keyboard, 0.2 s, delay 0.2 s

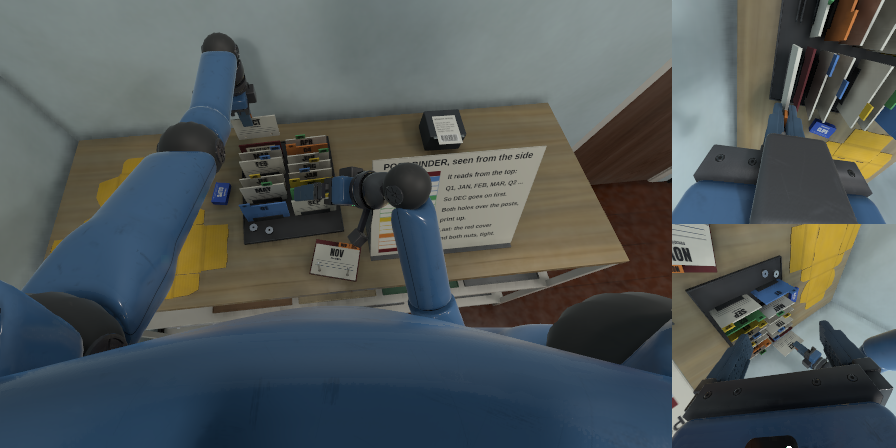R -35 570 319, -66 69 31, -75 -61 -26, 94. L -258 687 637, -1 100 5, 15 5 -99, 7. Base. Head 0 66. Camera 855, 0 91 41, 100 0 0

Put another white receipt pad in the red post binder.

R> f4 s1 k1 j1 L> d14 r14 s1 i5 q7 l7 x7
